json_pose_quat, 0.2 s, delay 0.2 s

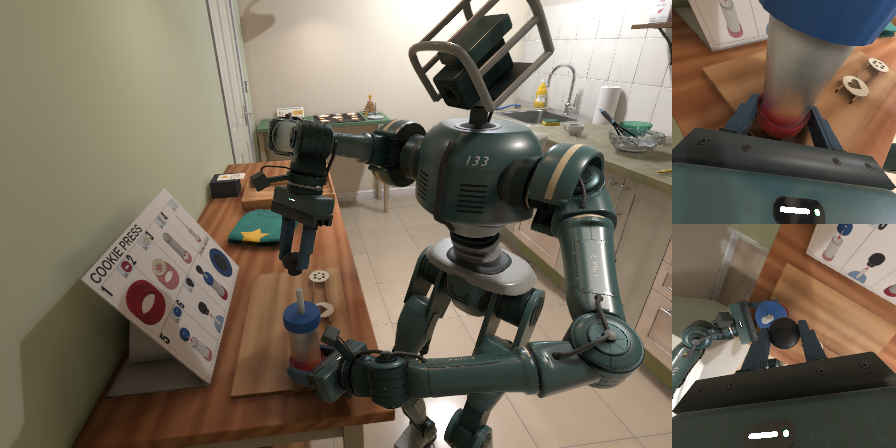R 519 -46 239, 32 4 -95, 10 -99 -1, 40. L 537 -8 30, 11 -90 -42, -99 -12 -1, 67. Base. Camera 817 449 582, -56 -70 -44, -76 65 -5
{"right": {"position": [0.519, -0.046, 0.239], "rotation": [0.012, -0.985, -0.049, -0.162], "gripper": 0.040}, "left": {"position": [0.537, -0.008, 0.030], "rotation": [0.355, 0.630, -0.560, 0.405], "gripper": 0.067}, "base": [0.000, 0.000, 0.000]}

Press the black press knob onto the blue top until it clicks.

{"right": {"position": [0.524, -0.034, 0.238], "gripper": 0.030}, "left": {"position": [0.536, -0.007, 0.030], "rotation": [0.353, 0.630, -0.561, 0.405], "gripper": 0.057}}
